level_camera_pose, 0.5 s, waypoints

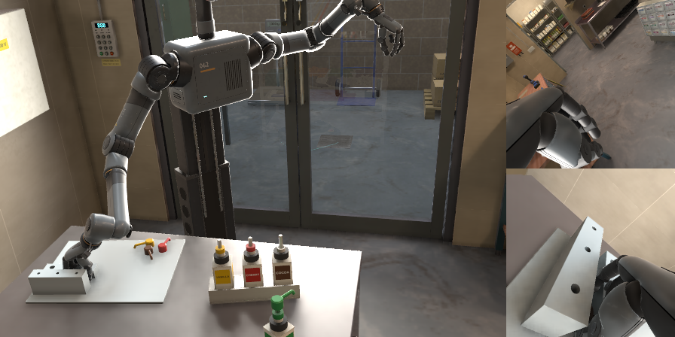R -632 1008 1376, 0 100 4, -97 -1 25, 23, tips 16 19 124, 26 73 125, 6 44 75, -13 40 67. L 464 475 1893, 0 100 0, -87 0 49, 5, tips 17 -36 124, 24 -57 125, 6 -57 125, -13 -40 67. Base. Camera 1906, -3 43 90, 100 7 0
R342752594500600504403499525023t500500500i500500500m500500500r500500500 L616619723500600500413500549005t500500500i500500500m500500500r500500500 B500500500

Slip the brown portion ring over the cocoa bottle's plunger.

R342753594501600504403499525016t500505500i499495500m500500501 L616619723500600501413500549005
